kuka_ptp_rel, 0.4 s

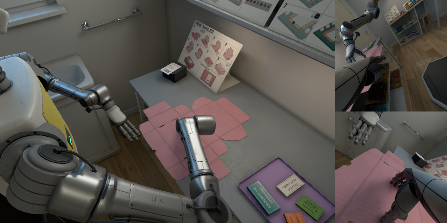R joints 45 38 -62 104 68 -53 -20, 562 -33 818, 0 0 -100, 11 99 0, 90, tips 10 -2 134, 25 105 136, 7 103 135, -11 105 131. L joints -7 60 -42 140 47 -46 -19, 317 193 798, 3 -9 -100, -28 95 -9, 39, tips 30 -105 101, 29 -155 104, 4 -166 110, -19 -156 105. Torso joints 772. Base. Camera 212 -545 1637, 32 63 -71, 86 -51 -7

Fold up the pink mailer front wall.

R: PTP_REL {A1 -0.03, A2 -0.29, A3 -0.09, A4 -0.76, A5 0.28, A6 0.16, A7 -0.47}
R: GRIP(90.9)
R: SET_middle({middle_x -1.0, middle_y 0.9, middle_z 0.0})
L: PTP_REL {A1 -4.11, A2 -16.05, A3 -2.60, A4 -7.09, A5 -17.16, A6 -3.81, A7 6.51}
L: GRIP(39.2)
